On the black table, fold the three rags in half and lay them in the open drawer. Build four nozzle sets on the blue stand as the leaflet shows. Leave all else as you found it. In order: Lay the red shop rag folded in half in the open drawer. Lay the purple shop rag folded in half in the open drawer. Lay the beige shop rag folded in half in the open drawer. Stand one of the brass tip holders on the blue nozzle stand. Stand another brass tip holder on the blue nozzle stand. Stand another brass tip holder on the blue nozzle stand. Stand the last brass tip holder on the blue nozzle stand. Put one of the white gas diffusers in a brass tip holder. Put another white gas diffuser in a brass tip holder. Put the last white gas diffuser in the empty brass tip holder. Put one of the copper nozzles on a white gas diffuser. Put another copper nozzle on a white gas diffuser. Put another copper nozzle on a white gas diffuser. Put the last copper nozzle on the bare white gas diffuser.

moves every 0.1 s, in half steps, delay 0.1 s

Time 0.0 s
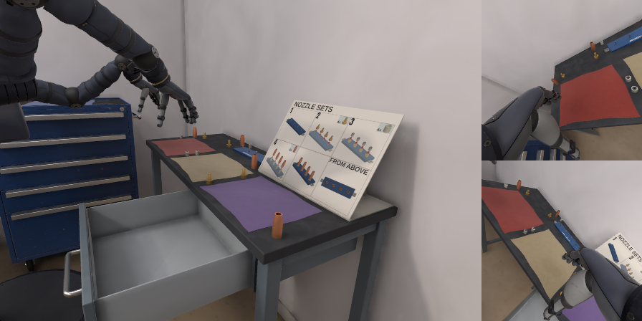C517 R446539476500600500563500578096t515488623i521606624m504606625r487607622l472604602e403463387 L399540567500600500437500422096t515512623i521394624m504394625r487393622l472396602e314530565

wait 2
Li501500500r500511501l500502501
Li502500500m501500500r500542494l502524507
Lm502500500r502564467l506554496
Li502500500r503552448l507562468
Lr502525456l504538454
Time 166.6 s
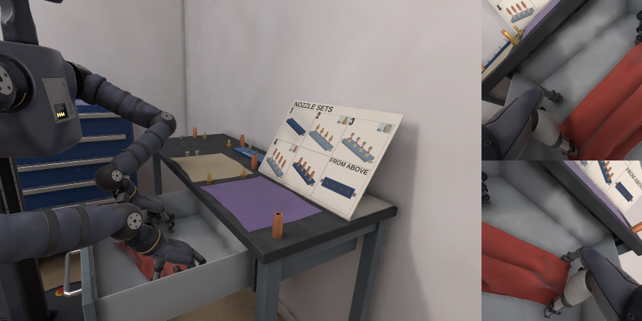C517 R464620387500600500586500551096t515491624i524600626m506603625r490540566l479539559e396547315 L434620439500600500413500450096t515509624i523397625m506397625r490460566l478461559e429547500

R493500498 L495500497
R495498495 L495500497
R495500495 L493500496
R495500497 L493500496
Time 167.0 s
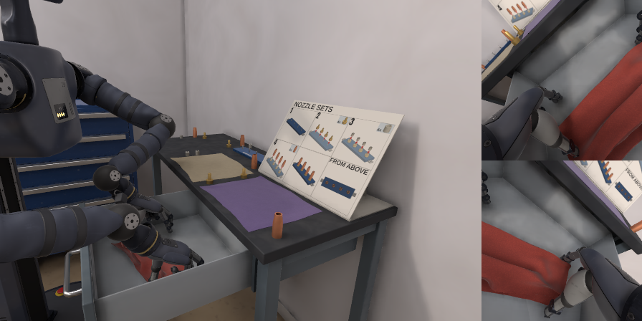C517 R463620387500600500586500551096t515491624i524600626m506603625r490540566l479539559e395546314 L433620438500600500414500450096t515509624i523397625m506397625r490460566l478461559e429548500

R495500497 L493500498
L498500499
R498500501
hold
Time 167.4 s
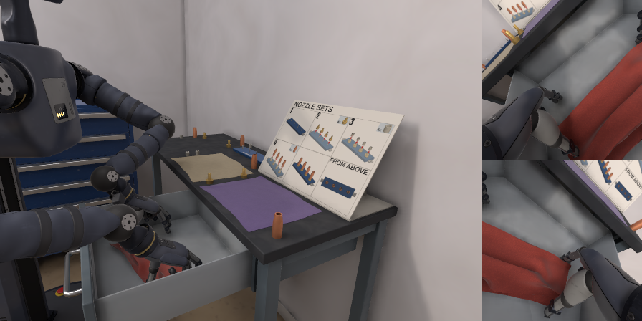C517 R462620386500600500586500551096t515491624i524600626m506603625r490540566l479539559e395546314 L432620438500600500414500450096t515509624i523397625m506397625r490460566l478461559e429549499

hold
R501482502t500505500i500500499m500496500 L500482500t500494501i500504500m500504500
R501466504499500502500t500513500i500492499m500488500 L499466498499500502500t500487500i500512500m500512500
R501468504i500493499m500488500 L499470498t500487500i500511500m500512500
R499484502499500502500t500512500m500488500 L498484499499500502500t500490500i500510500m500512500
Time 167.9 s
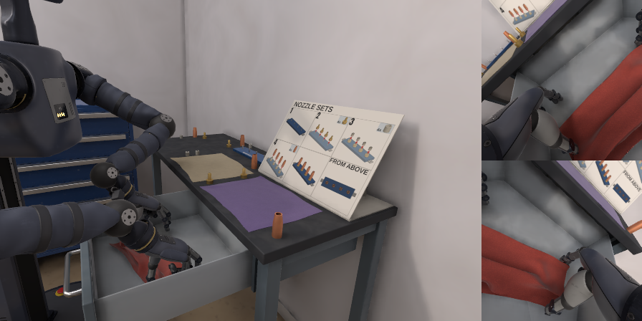C517 R462616387499600500586501551080t515499624i524594627m506595625r490540566l479539559e396544313 L432616438499600499414499450080t515500625i523406626m506405625r490460566l478461559e430547500

R499494502t500513500i500493499m500488500 L498494499t500488500i500511500m500512500
R501498504t500514500i500489500m500488500 L497498497t500487500i500511500m500512500
Rt500512500i500488500m500488500 L495500495t500489500i500510500m500512500
R499500504t500510500i500488500m500488500 L495500495t500490500i500511500m500512500
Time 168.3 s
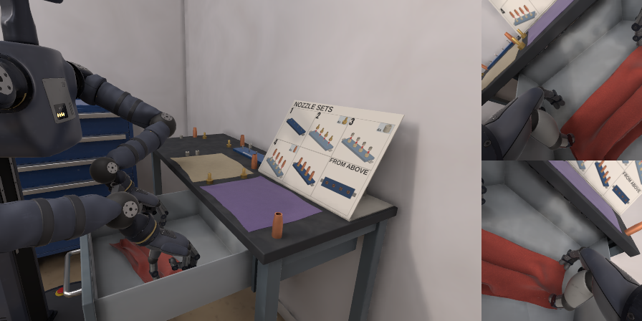C517 R462615387498600499586502551053t515515624i524584626m506581625r490540566l479539559e396544313 L431615437498600499414498450052t515486625i523419626m506419625r490460566l478461559e430547500

Rt500508500i500488500m500495500 L492500494t500491500i500512500m500512500
R499500504t500502500i500495500m500495500 L492500494499500502500t500491500i500513500m500512500e493512498
R501500504t500502500i500495500m500497500 L490500492t500490500i500512500m500510500e490518501
R501500504498500501500i500498500m500498500 L490500494t500491500i500506500m500505500e487520499
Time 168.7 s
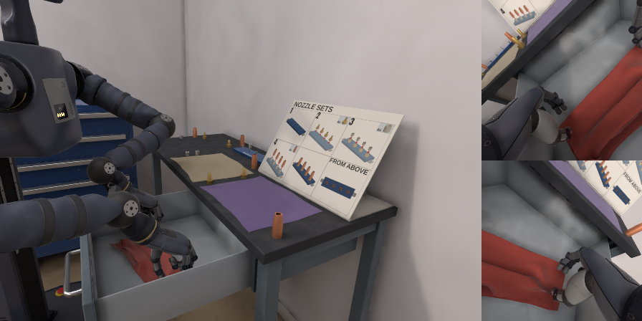C517 R462615388498600499586502551035t515522624i524572626m506572625r490540566l479539559e396545313 L430615436497600499414497450026t515475625i523433626m506434625r490460566l478461559e428549499

R501500504t501508499i500495499m500496499r500500498l500500499 L490498494t500495500i500504500m500503500e489518499
R499500504t500502500i500498500m500498500r500500499l501500500 L490500492t500500499e489520499
R499500504t501509498i500495499m500495499r500500498l500500499 L490500492t501495499i500504499m500504499r500500499e487520497
Rt500498500i500501500m500501500r500500501l500500501 L490500492t500498500i500501500m500501500r500499500e487520497
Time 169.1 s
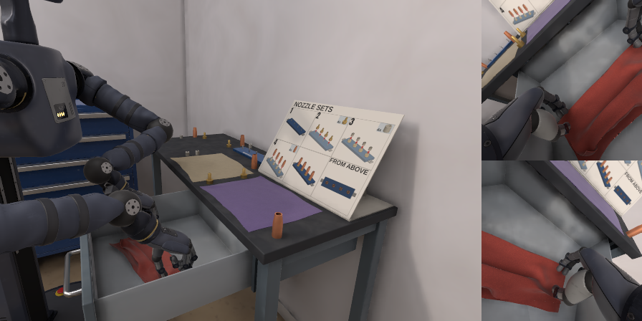C517 R462615389498600498586502551026t515527624i524568625m506568625r490540565l479539559e397545314 L427615434497600499414497450014t515469624i523440626m506439625r490460566l478461559e426553499

R501500504i500501500 L490500492498500501500e487518499
R499500504501500502500t499495501 L490500494e487520499
L490500494i500499500e487518499
L492500494e489516497
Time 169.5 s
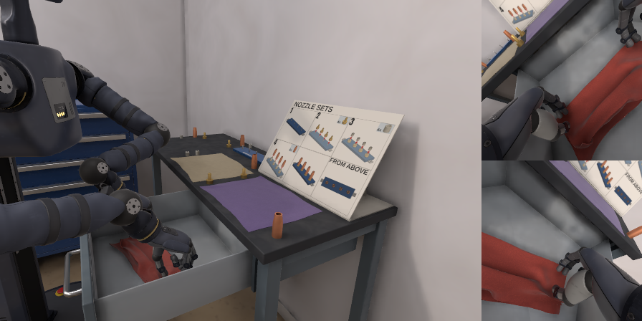C517 R462615390497600499586503550029t515525624i524569625m506569625r490540566l478539560e397546314 L425615433497600498414496450012t515467624i523440626m506440625r490459566l478461559e423557498

R501498502 L492500494501500502500r500501500e493510496
L493500496e495508497
R501500502 L495500497e493510498
L495500497498500501500e490512501
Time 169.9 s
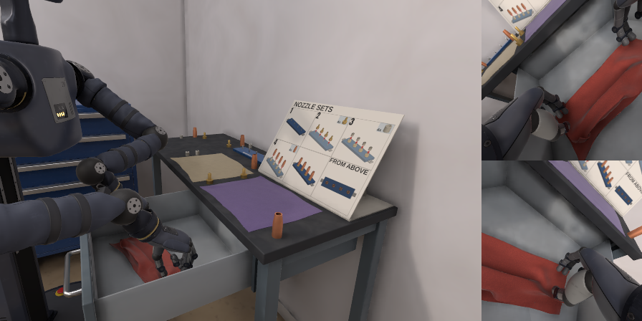C517 R462615390497600499586503551029t515525624i524569625m506569625r490540566l478539560e397546315 L424615432496600498414496450013t515467625i523439626m506440625r490460566l478461559e422560498

R501502502 L495502497
R501504502498500501500 L496506499
R500512500 L498512499
R500518500 L499518498
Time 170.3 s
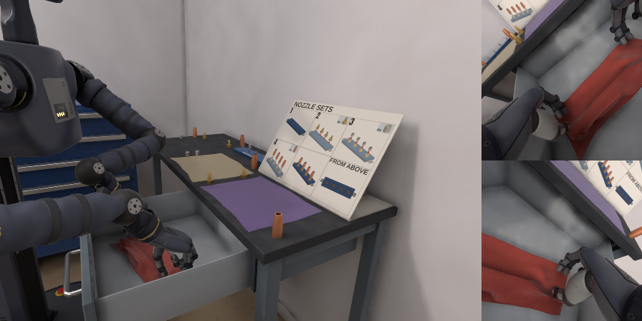C517 R462615390497600498586504550029t515525624i524569625m506569625r490540566l478539560e397547315 L423616431496600497414495450013t515467625i523439626m506440625r490460566l478461559e420561498

R498524501 L499524498
R498524501 L498524501
R500516500 L498516501
hold
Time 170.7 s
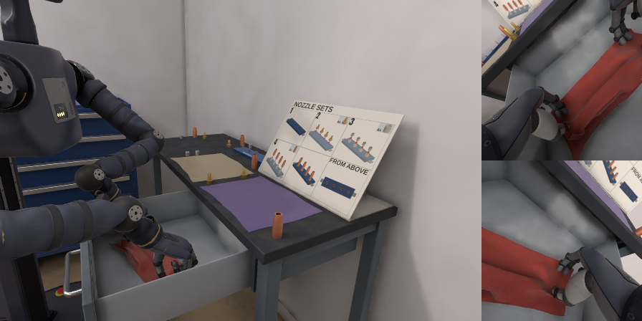C517 R462620390497600498586504550029t515525624i524569625m506569625r490540566l478539560e397549316 L423620431496600498414495450013t515467625i523439626m506440625r490460566l478461559e419563498

R500500500
hold
Lt500503500i500496500m500496500
L498500499t500512500i500486499m500488500
L495502497t500520500i500476498m500480500e491510498
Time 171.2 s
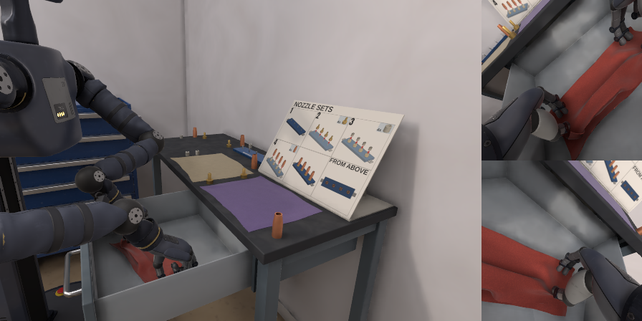C517 R462620390497600498586504550029t515525624i524569625m506569625r490540566l478539560e397549316 L422620431496600497414495450026t515474625i523431625m506433625r490460566l478461559e419563497

L493502498t500523500i500469497m500478500e489512499
L493502498i500477498m500480500
L493502498i500493500m500484499
L493502498i500504502m500489500e489512499
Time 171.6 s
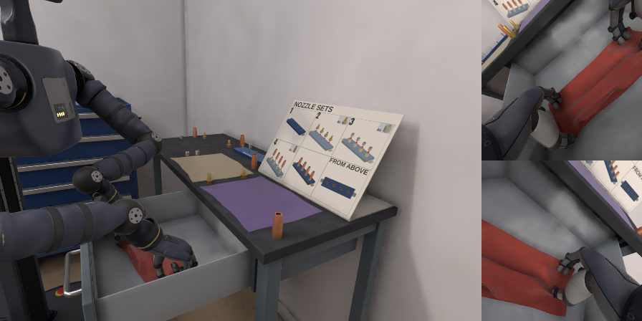C517 R462620390497600498586504550029t515525624i524569625m506569625r490540566l478539560e397549316 L421620430496600497414495450068t515493625i524406623m506413625r490460566l478461559e417564497

L495502497i500507502m500493500e487514499
L495502497
L493502498m500499501
L493502498i500502501m500501501e487512499
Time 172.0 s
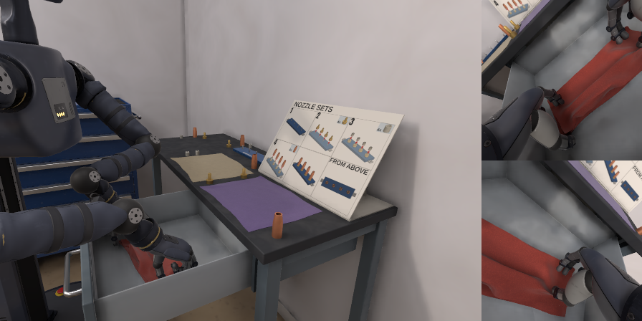C517 R462620390497600498586504550029t515525624i524569625m506569625r490540566l478539560e397549316 L420620430496600498414495450069t515494625i523412625m507406624r490460566l478461559e416566496

L493502496m499503501e483516498
L493502496i500501500m499504501e483516498
L493502496m500505501e487512499
L493502498m500505501
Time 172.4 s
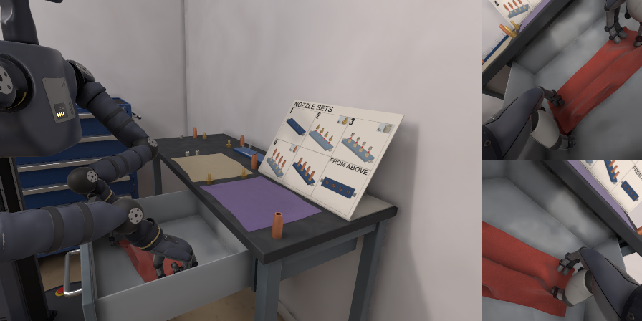C517 R462620390497600498586504550029t515525624i524569625m506569625r490540566l478539560e397549316 L419620429496600498414496450067t515494625i523413625m506409625r490460566l478461559e413569496

L493502498
L493502496m500504500e503498495
L493502496e507494494
L493502498i500501500m500502500e507494494
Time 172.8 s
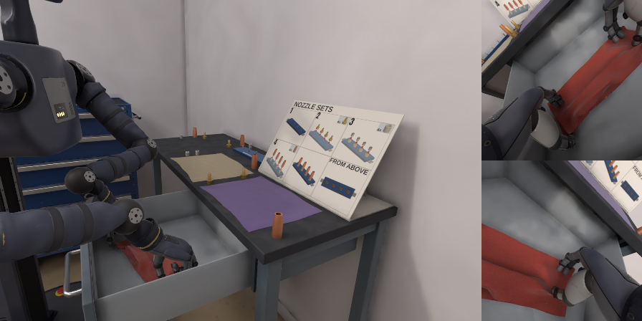C517 R462620390497600498586504550029t515525624i524569625m506569625r490540566l478539560e397549316 L418620428496600498414496450065t515494625i523413625m506414625r490460566l478461559e413569495

L496502499t500495500i500503500m500502500r500499499e503496497
Lt501490500i500506500m500504500r500500497l501500497
hold
Li500504500m500504500r500500497
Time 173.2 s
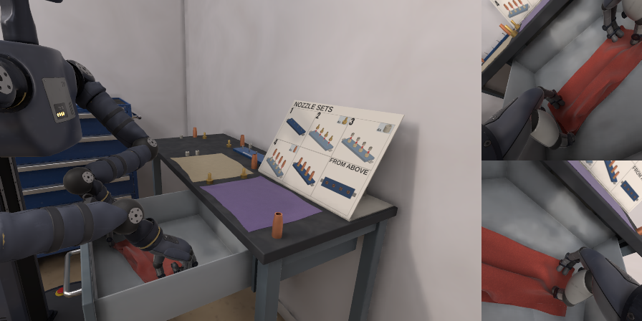C517 R462620390497600498586504550029t515525624i524569625m506569625r490540566l478539560e397549316 L417620428496600498414495450053t516486625i523418625m506417625r490460564l479461557e413568495

Li500504500m500504500r500500497l500500498
Ll500499498
Lt499500500i500503500m500503500r500499498
Li500502500r500499500l500499500
Li500502500m500502500l500500501
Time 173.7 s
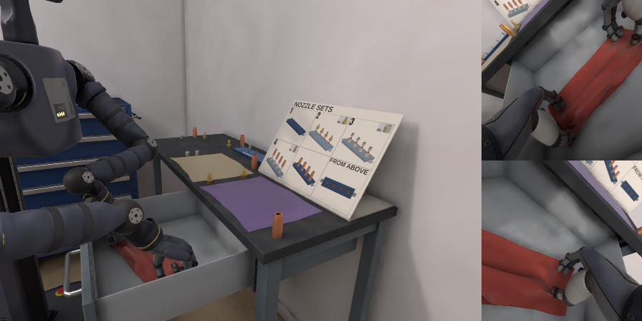C517 R462620390497600498586504550029t515525624i524569625m506569625r490540566l478539560e397549316 L417620428496600498414495450047t515484625i523422625m506421625r490459561l479460555e413568495

L500494500t500499500r500500502l500501502e514488496
L500478500e536462489
R498500499500502500500 L502468499i500501500m500501500r500500502e548448486
L504468501t500507500i500493500m500493500r500500502l500500502e542450487
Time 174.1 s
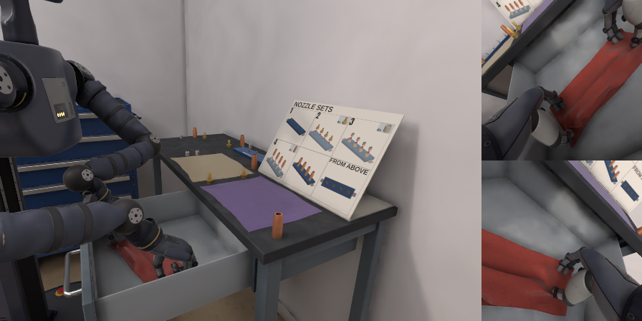C517 R462620390497600498587504550029t515525624i524569625m506569625r490540566l478539560e397549316 L417617428496600497414495450045t515483625i523423625m506423625r491459563l479461557e419562493

R495500497500502500500 L502472501t500510500i500490500m500491500e530460490
R493500496500504500500 L502474501r499500502e521470493
R492500494500508500500 L503478503m500496500l500500502e517474495
R490500494500508500500 L503480503r500500502e516478498
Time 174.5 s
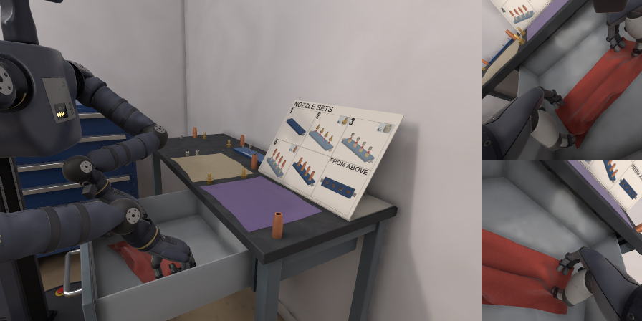C517 R461621389497600498588504547029t515525624i524569625m506569625r490540566l478539560e395549316 L418611428496600497414495450064t515493625i523414625m506414625r490460565l478461559e425555492

R490500492500506500500 L503482503e514478496
R487500491500506500500 L505482503l501500500e512480499
R487500489500508500500 L505484503e510482499
R485500489500508500500 L505484503e508484500
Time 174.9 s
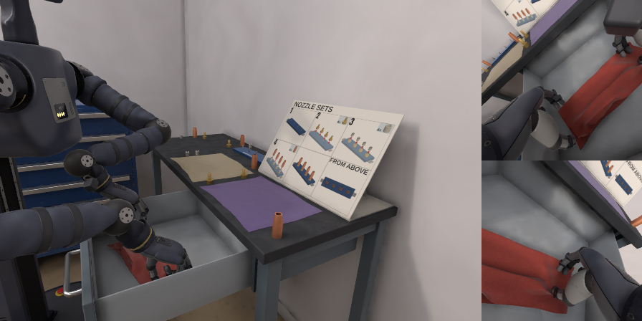C517 R458621387497600498590503543029t515525624i524569625m506569625r490540566l478539560e393548314 L419608429496600497414495450065t515493625i523414625m506413625r490459566l479461560e428551491

R482500488500506500500 L507486502e508486500
R482500486500506500500 L507486504e507488502
R479500485500506500500 L505490505e505490505
R479500483500508500500 L507492504
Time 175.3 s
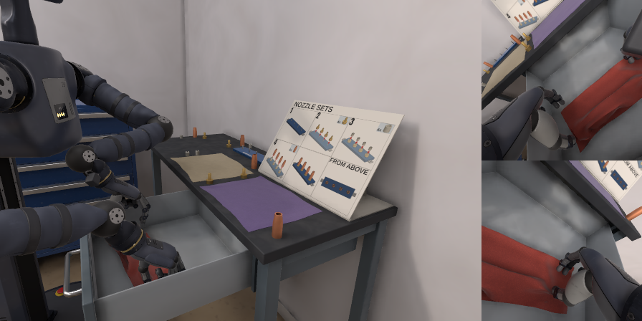C517 R454621384497600499593503538029t515525624i524569625m506569625r490540566l478539560e390545312 L420605430496600497414495450065t515493625i523414625m506413625r490459566l479461560e429548492

R479500483500508500500 L507494504
R477500481500506500500 L508494506
R479500485500506500500 L507496504
R490500492
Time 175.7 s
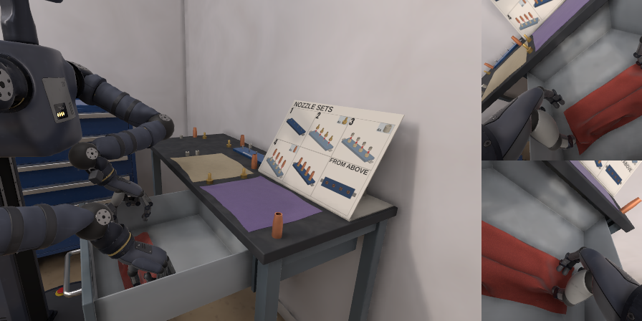C517 R449620381497600499594503533029t515525624i524569625m506569625r490540566l478539560e387542310 L422604431496600497414495450065t515493625i523414625m506413625r490459566l479461560e430547493

R498500499 L500500500
hold
hold
R500486500t500495500i500505500m500504500 L501494502t500497500i500504500m500504500
R500470500500498500500t500490500i500510500m500510500 L501488502t500496500i500505500m500505500
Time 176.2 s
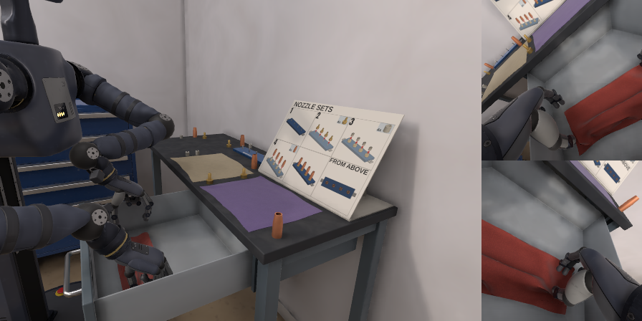C517 R449620381497600499594503533031t515524624i524570625m506570625r490540566l478539560e387541309 L422603431496600497414495450064t515493625i523414625m506414625r490459566l479461560e430547493

R502452501 L505478503t500496500m500505500e512476499
R503438503500496500500i500506500 L507468504t500496500i500504500m500504500e518462499
R510424506500494500500 L514458507t500496500e519454501
R517418510500494500500 L521450511501500498500t500500499i500501500m501500500e520448507
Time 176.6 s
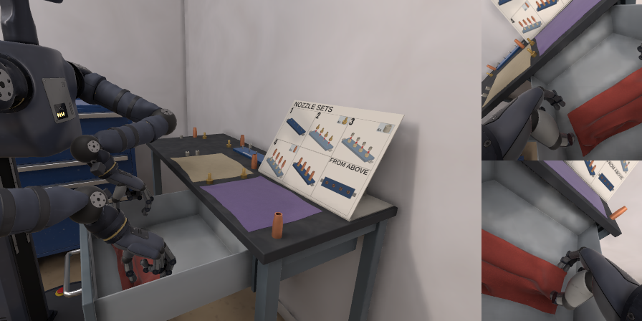C517 R450607381497600499593503535049t515515624i524579625m506579625r490540566l478539560e389533307 L424597432496600497414495450053t515488625i523420625m506420625r490459566l479461560e433540494

R529412517500494500500 L531442515t500495500i500503500m500503500r500500499l500500499e520444513
R540408520501494498500 L538436519501500498500t500498500i500501500m500501500r499500500l500501500e516446523
R552406524501492498500 L545434523501500498500t500493500i500503500m500503500r500500499l500500499e514442529
R557408529502492499500 L552434526503500497500t500501500i500499500m500499500r500500501l500500501e514428531
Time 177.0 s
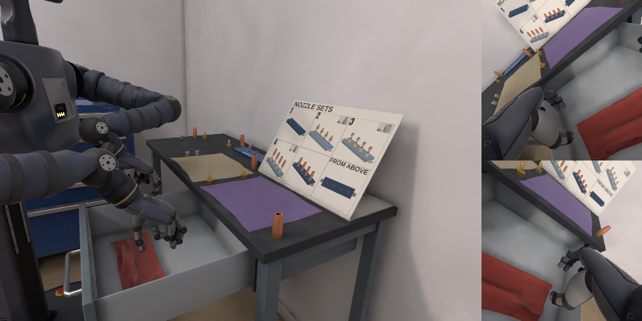C517 R459588385499600499592501540049t515515624i524579625m506579625r490540566l478539560e394530307 L432584435498600498414497450048t515484624i523422625m506421625r490460566l479461559e437528498

R564418531500494500500e555530529 L557438527t500501500e514410531
R568428530499494498500 L560444526501500498500e508396529
R568446532501492498500 L563456527
R568460532501494498500 L565466527501500498500e495428530
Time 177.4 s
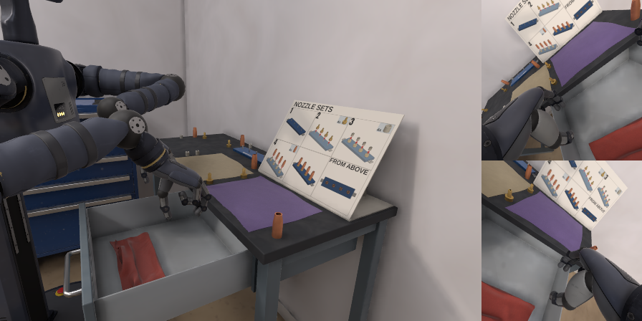C517 R473572391499600500589501545049t515515624i524579625m506579625r490540566l478539560e406537314 L444572441500600500413500450049t515485624i523421625m506421625r490460567l479461560e438510505

R574474530499496498500 L572476529r500500499e493444531
R582482530499496498500 L580482531e491466537
R591488532500496500500 L589490533e491488537
R598490535 L598490535e492496533
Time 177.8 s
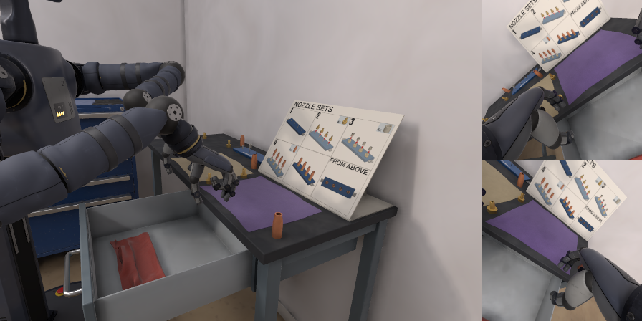C517 R490568397499600500588501548049t515515624i524579625m506579625r490540566l478539560e421543326 L461568447500600500413500450049t515485624i523421625m506420625r490460566l479461560e437501512

R600490534499498498500 L600490534e494506526
R597494533499496498500 L597492533
R588496529 L589496531
R577498526501498498500 L578498529
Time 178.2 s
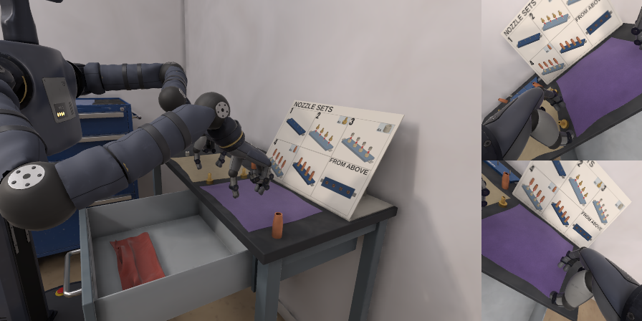C517 R511566404499600500587501550049t515515624i524579625m506579625r490540566l478539560e434542341 L482566453499600500413500450049t515485624i523421625m506420625r490460566l479461560e436502516

R566510522 L566510524
R557524520 L557522522
R548540518499500498500 L550540518
R543550516 L544550518e504526491
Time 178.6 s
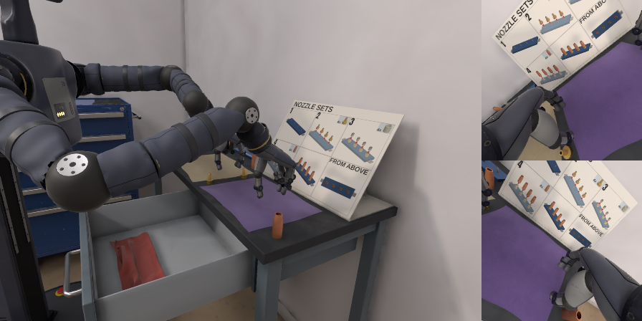C517 R523571408499600500586501551049t515515624i524579625m506579625r490540566l478539560e440542351 L495571458500600500413500450049t515485624i523421625m506420625r490460566l479461560e436507516

R532548512 L532548512e504520491
R519538508 L519536510
R507520502 L507518504
hold
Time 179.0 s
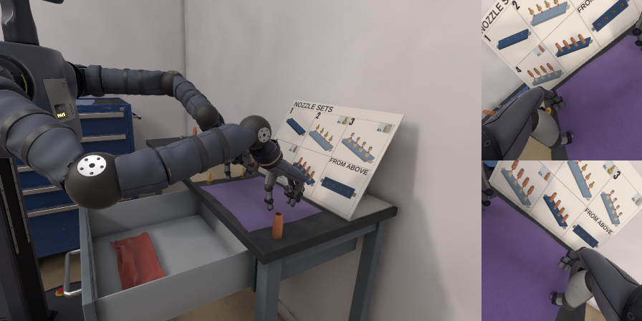C517 R528579410499600500586500551049t515515624i524579625m506579625r490540566l478539560e442544356 L500579460500600500413500450049t515485624i523421625m506420625r490460566l479461560e437510514

hold
hold
R502506499 L500508500
R502512499 L500514500
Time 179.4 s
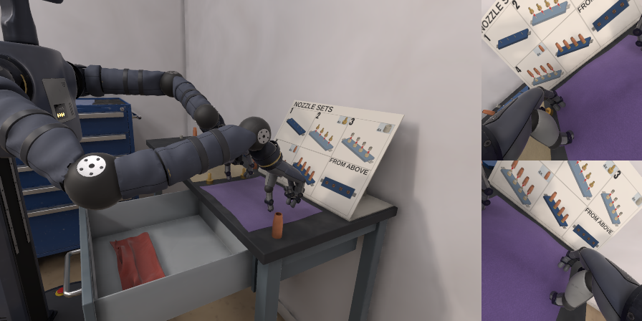C517 R528579410500600500586500550049t515515624i524579625m506579625r490540566l478539560e442544356 L500579460500600500413500450049t515485624i523421625m506420625r490460566l479461560e437510514

R500516500 L500516500
R498516501 L500516500
R498516501 L498516499
R500514500 L498514499
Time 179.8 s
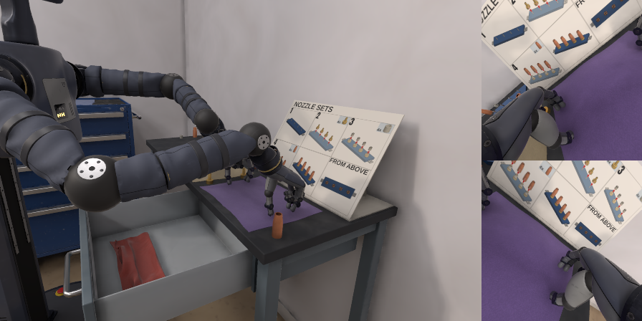C517 R528583410500600500586500550049t515515624i524579625m506579625r490540566l478539560e441546356 L500583460500600500413500450049t515485624i523421625m506420625r490460566l479461560e437513514

R500510500 L500508500
L501504502
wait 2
Rt500505500i500495500m500496500 Lt500495500i500505500m500505500
hold
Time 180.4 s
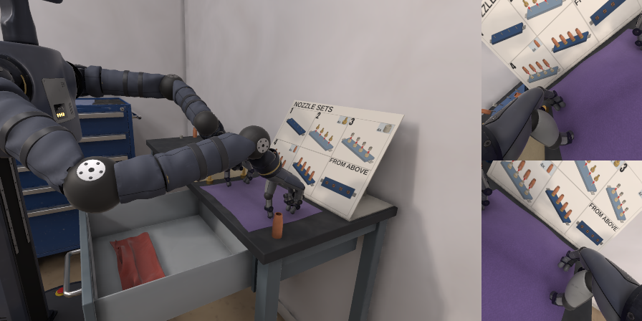C517 R528583410500600500586500550049t515515624i524579625m506579625r490540566l478539560e441546356 L500583460500600500413500450050t515485624i523421625m506421625r490460566l479461560e437513514

Rm500496500
Rt500505500i500495500m500496500 Lt500495500i500505500m500505500
Ri500495500m500496500 Lt500495500i500505500m500505500
Rt500505500m500496500 Li500505500m500505500
